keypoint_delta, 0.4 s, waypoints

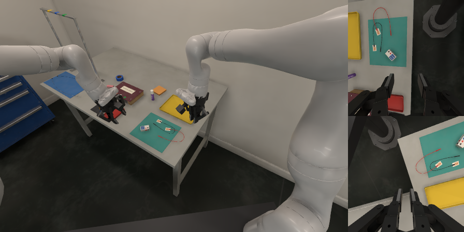R 88 522 470, 0 100 -1, -63 1 77, 15. L -259 554 506, 26 96 4, -52 18 -84, 48. Camera 742, 0 74 67, 100 0 0

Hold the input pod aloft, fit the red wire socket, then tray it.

R481552531479501494519500510 L500575537574478497505490518
